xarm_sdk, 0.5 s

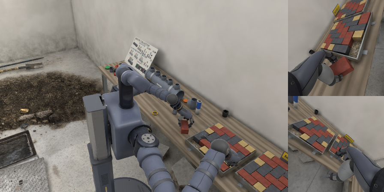R 410 -380 1011, 0 0 -100, 98 20 0, 55, tips 15 12 125, 24 82 125, 6 81 126, -10 40 66, -22 39 60. L 475 61 874, -1 0 -100, -89 46 0, 42, tips 15 -18 124, 23 -75 125, 6 -75 125, -10 -41 57, -22 -41 52. Base. Camera -214 -871 1875, 32 76 -56, 93 -37 2
right.set_servo_cartesian([410.4, -379.7, 1011.0, 179.9, -0.2, 101.7])
right.set_gripper_position(483)
right.move_thumb(15.0, 11.7, 124.6)
right.move_index(23.8, 81.6, 125.5)
right.move_middle(6.3, 80.9, 125.6)
right.move_ring(-9.9, 39.9, 66.4)
right.move_little(-21.7, 38.8, 59.7)
left.set_servo_cartesian([475.0, 60.5, 874.2, 179.8, -0.3, -117.2])
left.set_gripper_position(372)
left.move_thumb(15.2, -18.2, 124.2)
left.move_index(23.0, -75.3, 125.1)
left.move_middle(5.8, -75.1, 125.1)
left.move_ring(-9.5, -41.0, 57.3)
left.move_little(-21.5, -40.9, 52.0)
base.move(0.0, 0.0, 0.0)

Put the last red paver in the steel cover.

right.set_servo_cartesian([409.9, -379.8, 1011.2, 179.8, -0.2, 101.7])
right.set_gripper_position(484)
right.move_thumb(14.9, 12.0, 124.5)
right.move_index(23.8, 82.2, 125.5)
right.move_middle(6.3, 81.5, 125.5)
right.move_ring(-9.9, 39.8, 66.3)
right.move_little(-21.4, 38.8, 59.7)
left.set_servo_cartesian([483.1, -4.2, 889.5, 179.7, 0.1, -97.1])
left.set_gripper_position(240)
left.move_thumb(19.2, -59.7, 108.7)
left.move_index(21.2, -53.2, 119.8)
left.move_middle(5.7, -53.1, 118.1)
left.move_ring(-10.1, -42.6, 55.9)
left.move_little(-21.4, -41.6, 51.1)
